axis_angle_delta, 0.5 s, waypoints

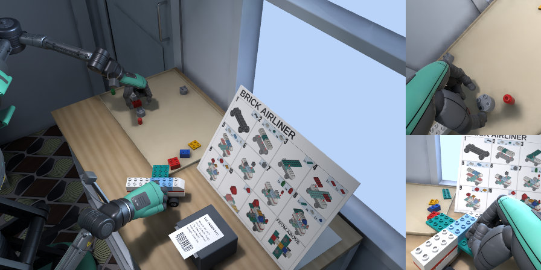R 527 5 911, 11 65 -75, 91 25 34, 0, tips 21 44 80, 17 47 124, 6 44 75, -10 40 66, -22 39 60. L 459 415 884, -1 0 -100, -94 -34 1, 27, tips 15 -18 124, 15 -76 126, 6 -44 74, -10 -40 66, -22 -39 59. Base. Camera 622 -628 1717, 4 72 -69, 100 -6 0

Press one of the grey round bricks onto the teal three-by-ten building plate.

right position: 0.0 0.0 0.0; thumb: 0.0 0.1 0.0; index: -0.1 0.1 0.1; middle: 0.0 0.0 0.0; ring: 0.0 0.0 0.0; little: 0.0 0.0 0.0
left position: 0.0 0.0 -2.5; thumb: 0.0 0.0 0.0; index: 0.0 0.0 0.0; middle: 0.0 0.0 0.0; ring: 0.0 -0.1 -0.1; little: 0.0 0.0 -0.1
base: 0.0 0.0 0.0
